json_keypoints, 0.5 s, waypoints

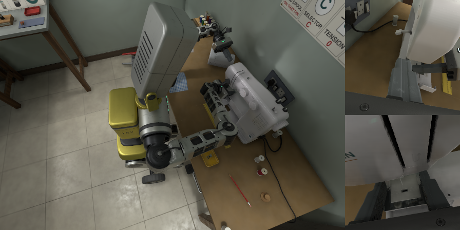R 518 176 100, 85 24 -47, 27 -96 1, 48. L 528 317 204, 32 -88 -34, -94 -34 0, 0. Base. Camera 73 -360 923, 8 45 -89, 99 -15 1
{"right": {"points": [416.4, 147.9, 156.4, 509.0, 209.0, 99.4, 527.4, 144.0, 99.8]}, "left": {"points": [489.5, 423.0, 244.9, 519.0, 313.5, 204.4, 537.7, 320.4, 204.4]}, "base": [0.0, 0.0, 0.000]}

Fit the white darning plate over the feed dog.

{"right": {"points": [415.5, 148.4, 162.5, 508.5, 208.8, 105.6, 526.5, 143.7, 105.9]}, "left": {"points": [489.5, 422.6, 245.0, 518.9, 313.0, 204.6, 537.7, 319.9, 204.5]}, "base": [-0.6, 0.0, 0.000]}
